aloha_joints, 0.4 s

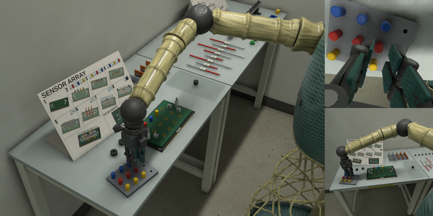R joints 96 5 70 80 100 72 -73, 765 196 85, 0 1 -100, -57 -82 -1, 24. Torso joints 710. Camera 549 1049 1058, 11 -76 -64, -99 -15 1
[1.682, 0.089, 1.230, 1.393, 1.749, 1.258, -1.272, 0.21, 0.710]

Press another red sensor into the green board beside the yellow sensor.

[1.648, 0.081, 1.209, 1.378, 1.725, 1.229, -1.273, 0.21, 0.710]
